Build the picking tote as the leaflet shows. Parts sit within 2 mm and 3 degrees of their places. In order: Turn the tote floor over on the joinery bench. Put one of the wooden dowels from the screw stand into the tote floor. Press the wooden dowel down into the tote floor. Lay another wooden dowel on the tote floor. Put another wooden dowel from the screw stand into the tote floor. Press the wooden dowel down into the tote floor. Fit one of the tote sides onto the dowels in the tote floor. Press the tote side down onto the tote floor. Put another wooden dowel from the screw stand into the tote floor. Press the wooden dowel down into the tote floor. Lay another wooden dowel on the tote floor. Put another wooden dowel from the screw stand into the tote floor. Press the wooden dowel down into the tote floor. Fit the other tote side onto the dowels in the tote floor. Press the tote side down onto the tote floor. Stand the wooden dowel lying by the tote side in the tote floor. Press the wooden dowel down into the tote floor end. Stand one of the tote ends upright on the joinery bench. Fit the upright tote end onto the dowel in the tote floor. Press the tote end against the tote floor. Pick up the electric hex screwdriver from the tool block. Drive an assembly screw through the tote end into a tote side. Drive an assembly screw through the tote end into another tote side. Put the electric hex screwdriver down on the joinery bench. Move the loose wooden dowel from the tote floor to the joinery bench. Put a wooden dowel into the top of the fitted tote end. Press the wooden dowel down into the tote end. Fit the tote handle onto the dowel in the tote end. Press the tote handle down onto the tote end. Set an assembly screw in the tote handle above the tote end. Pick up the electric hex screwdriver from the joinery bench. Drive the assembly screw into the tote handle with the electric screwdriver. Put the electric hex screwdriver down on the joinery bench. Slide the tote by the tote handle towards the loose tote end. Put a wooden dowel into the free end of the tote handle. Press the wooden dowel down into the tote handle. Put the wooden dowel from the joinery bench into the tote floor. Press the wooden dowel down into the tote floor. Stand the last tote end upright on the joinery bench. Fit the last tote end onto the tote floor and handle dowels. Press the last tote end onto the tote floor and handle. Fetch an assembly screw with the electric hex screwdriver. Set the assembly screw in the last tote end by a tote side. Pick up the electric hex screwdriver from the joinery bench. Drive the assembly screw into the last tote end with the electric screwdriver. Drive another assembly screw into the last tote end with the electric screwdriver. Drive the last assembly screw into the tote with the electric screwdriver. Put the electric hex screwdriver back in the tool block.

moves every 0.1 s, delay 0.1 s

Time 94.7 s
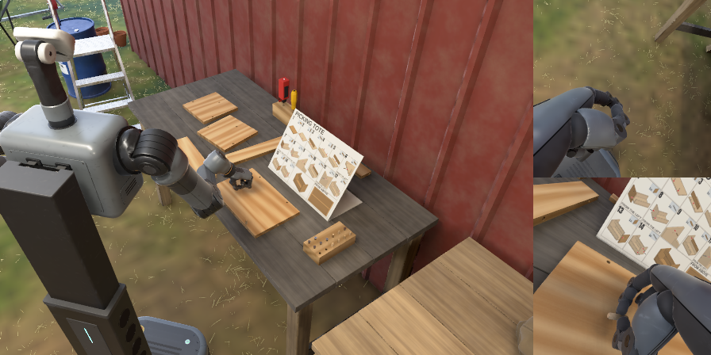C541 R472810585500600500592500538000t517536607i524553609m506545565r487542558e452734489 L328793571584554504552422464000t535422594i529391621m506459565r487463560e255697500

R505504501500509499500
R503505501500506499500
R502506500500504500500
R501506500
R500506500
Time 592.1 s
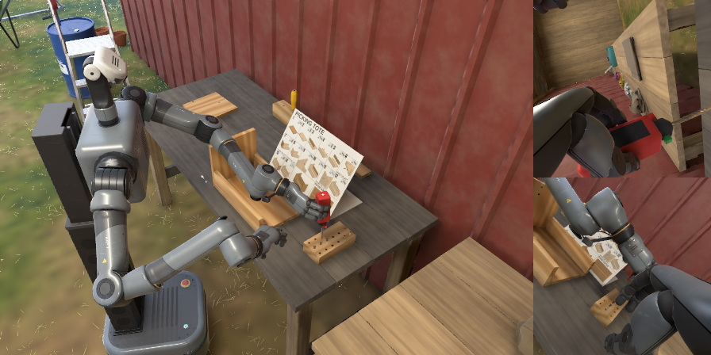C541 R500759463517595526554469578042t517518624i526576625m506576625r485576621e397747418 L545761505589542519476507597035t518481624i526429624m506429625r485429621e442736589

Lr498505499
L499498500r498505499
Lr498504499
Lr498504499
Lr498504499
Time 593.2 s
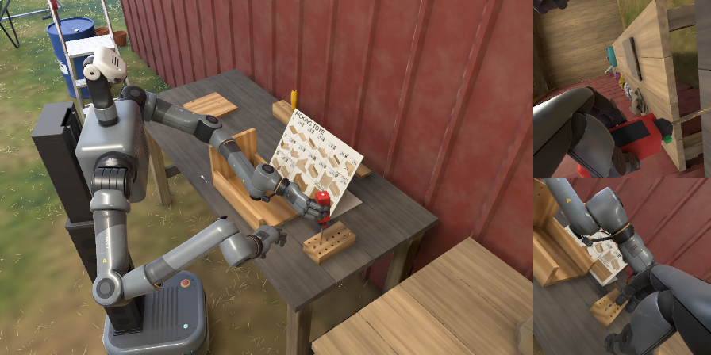C541 R500759463517595526554469578042t517518624i526576625m506576625r485576621e397747418 L545760506589542519476506597035t518481624i526429624m506429625r485429621e442736589

L502500501507500502500t506446473r497504499e506485497
L502500500509500502500r497504499
Lr497504499
L500499500r497504499
Lr497504499
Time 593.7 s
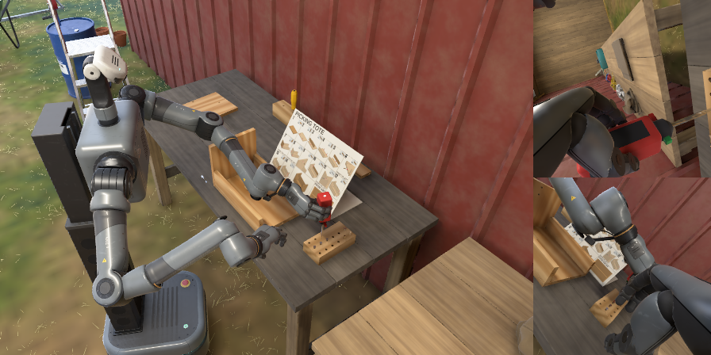C541 R500759463517595526554469578042t517518624i526576625m506576625r485576621e397747418 L546761506588542523476497597035t517481624i526430624m506429625r485429621e444731588

Lr497504499
Lt508446473r497504500
L499500500r497504500
L498502500r497504499
L498504500499500500500r497505499
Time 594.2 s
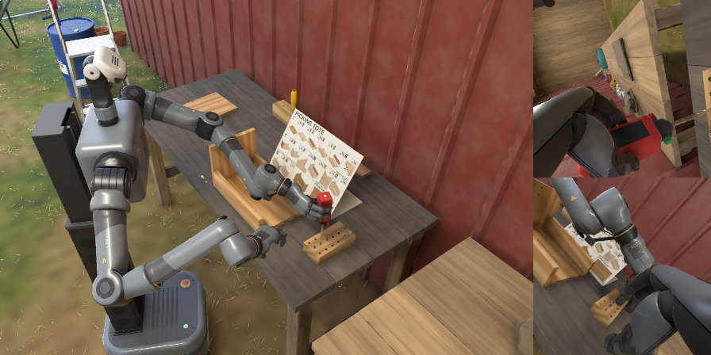C541 R500759463517595526554469578042t517518624i526576625m506576625r485576621e397747418 L546761506588542523476497597035t517481624i526430624m506429625r485429621e444731588

L498506500498501500500r497505499
L499506500r497504499
L499503500499500500500r497504499
Lr497504499
Lr497504499
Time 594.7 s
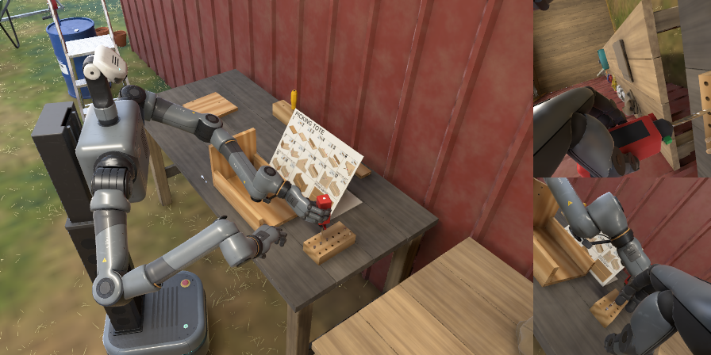C541 R500759463517595526554469578042t517518624i526576625m506576625r485576621e397747418 L546764506588543522476499597035t517481624i526430624m506429625r485429621e443734588

Lr497504499
Lr497504500
Lr497504500
Lr497504499
L499499501r498505499
L499500502r498505499
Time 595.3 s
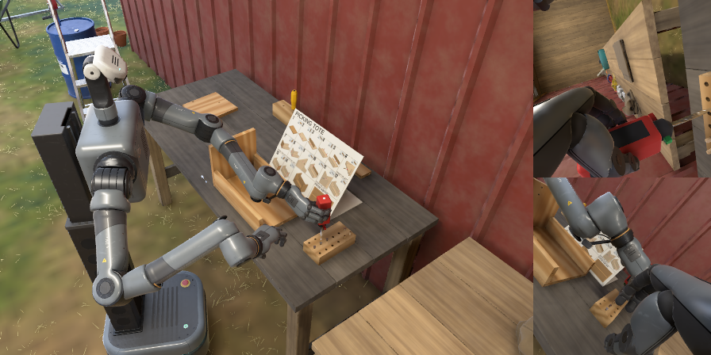C541 R500759463517595526554469578042t517518624i526576625m506576625r485576621e397747418 L546764506588543522476499597035t517481624i526430624m506429625r485429621e443733588

L499502502r497505499
L499502501r497505499
L499502500r497505499
L499502500r497505499
Lr497505499
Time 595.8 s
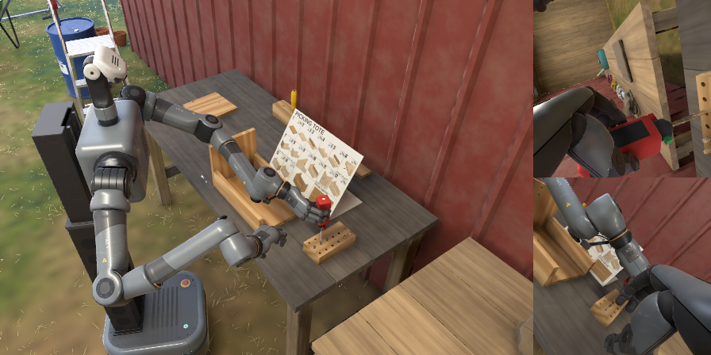C541 R500759463517595526554469578042t517518624i526576625m506576625r485576621e397747418 L545765506588543522476499597035t517481624i526430624m506429625r485429621e443734588

L500500500r497505499
Lr497504499
Lr497504499
Lr497504499
L499501500r497504499
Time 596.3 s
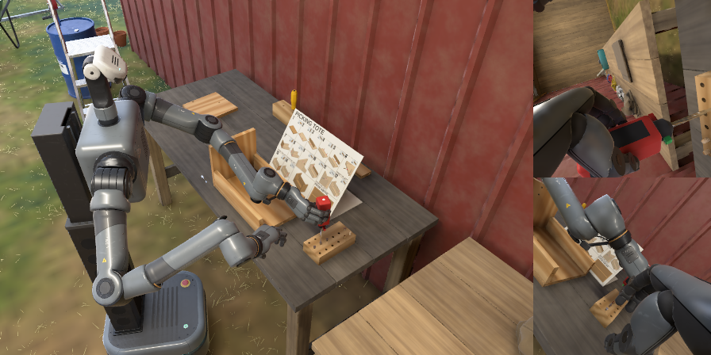C541 R500759463517595526554469578042t517518624i526576625m506576625r485576621e397747418 L546766506588543522476499597035t517481624i526430624m506429625r485429621e443735588

L499502500r497504499
L500502500r497504499
Lr497504500
L500497501r497504500
L500490501r497504499
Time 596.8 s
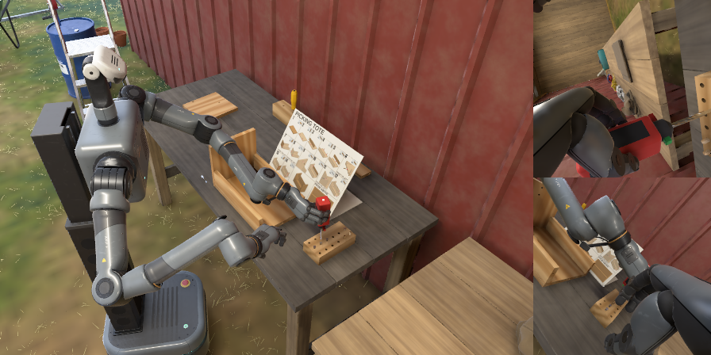C541 R500759463517595526554469578042t517518624i526576625m506576625r485576621e397747418 L545766506588542522476499597035t516481624i526430624m506429625r485428621e443735587

L500485500r497505499
L499482500r497505499
L499481501r497504499
L499479500r497504499
L499478499r497504499e506485504
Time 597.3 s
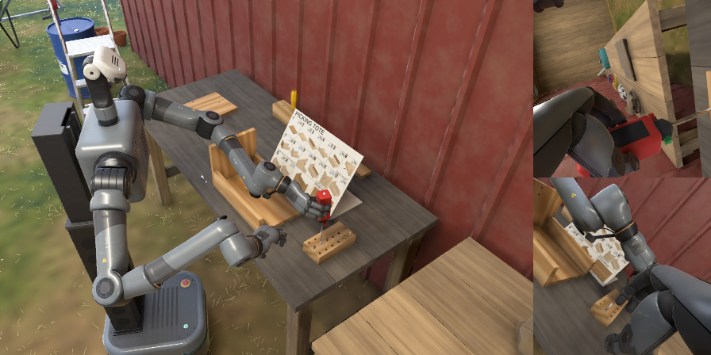C541 R500759463517595526554469578042t517518624i526576625m506576625r485576621e397747418 L545757506588543522476499597035t517481624i526430624m506429625r485429621e445730590

L499478500r497504499
L500484501r497504500
Lr497504500
Lr497504499
Lr498505499
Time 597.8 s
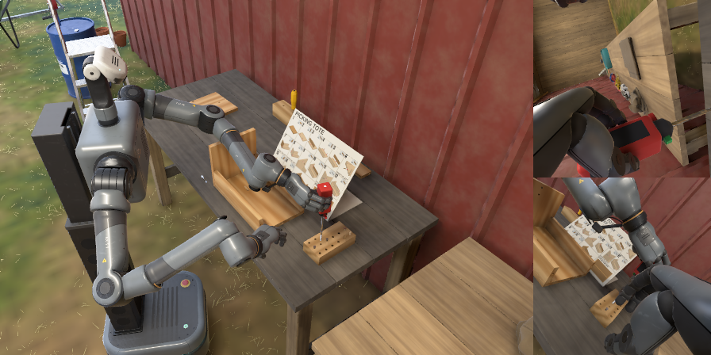C541 R500759463517595526554469578042t517518624i526576625m506576625r485576621e397747418 L545751506588543522476499597035t517481624i526429624m506429625r485429621e446726591

Lr498505499
Lr497505499
Lr497505499
L499499501r497505499
Lr497505499
Lr497505499
L499499500r497505499
Lr497505499
R501502511499501500500t500499500i500501500m500501500r500501500 L496495509500497500500t508446473r497505499
R504507532497503500500 L491485527500491500500m500518494r497505499
